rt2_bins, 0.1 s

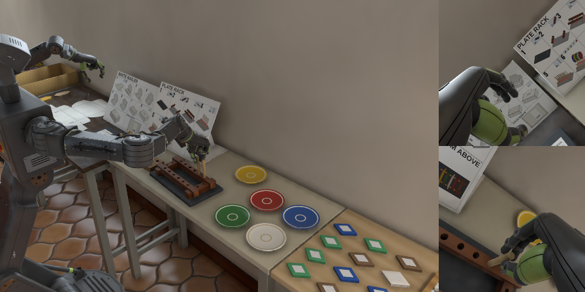R 555 -345 129, 0 0 -100, 100 -7 0, 5, tips 15 34 124, 24 55 126, 7 52 125, -10 42 59, -22 41 54. L 480 290 347, 17 -5 -98, -95 25 -18, 44, tips 15 -17 124, 24 -76 126, 6 -76 125, -10 -40 66, -22 -39 59. Base. Camera -357 -1463 998, 59 64 -49, 72 -69 -3

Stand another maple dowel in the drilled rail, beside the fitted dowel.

0 128 128 128 128 128 128 224 128 126 128 128 130 128 128 130 128 128 128 128 128 128 128 128 128 128 128 128 128 138 128 128 128 128 128 128 128 128 128 128 128 128 128 128 128 128 128 128
